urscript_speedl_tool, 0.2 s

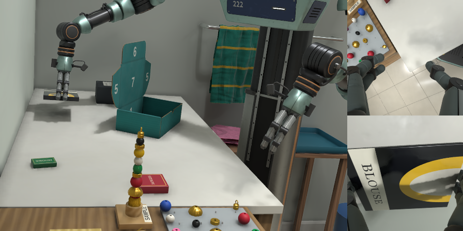R -370 397 1541, -4 99 -15, 26 -13 -96, 126, tips 0 -93 133, 12 91 135, -12 90 135. L 279 325 1007, -38 92 -9, 37 24 90, 76, tips 0 48 146, 12 -46 146, -12 -46 146. Base. Camera 1270, 3 27 96, 99 -11 0

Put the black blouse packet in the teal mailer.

speedl(in_tool([-0.042, 0.221, -0.061, -0.44, -0.04, 0.00]), a=5) # right
rq_move(0) # right
set_thumb([0.000, 0.000, 0.000]) # right
set_index([0.000, 0.000, 0.000]) # right
set_middle([0.000, 0.000, 0.000]) # right
speedl(in_tool([0.000, 0.000, 0.000, 0.00, 0.00, 0.00]), a=5) # left
rq_move(101) # left
set_thumb([0.000, 0.000, 0.000]) # left
set_index([0.000, 0.000, 0.000]) # left
set_middle([0.000, 0.000, 0.000]) # left
set_base([0.000, 0.000, 0.00])
